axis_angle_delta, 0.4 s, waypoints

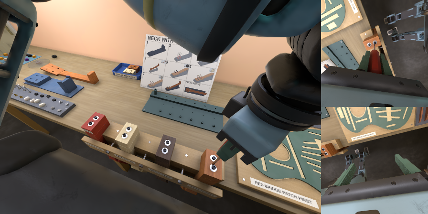R 291 -365 302, 0 0 -100, 0 -100 0, 110. L 322 -70 221, 0 1 -100, -82 57 1, 26. Base. Head 20 48. Camera 188 27 448, 63 23 -74, 34 -94 0

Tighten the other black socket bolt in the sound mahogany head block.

right position: 0.0 0.0 0.0
left position: 0.1 -0.2 -0.6; rotation: 0.07 -0.45 -0.89 0.5; gripper: 0.0
base: 0.0 0.0 0.0
head: -0.1 0.0
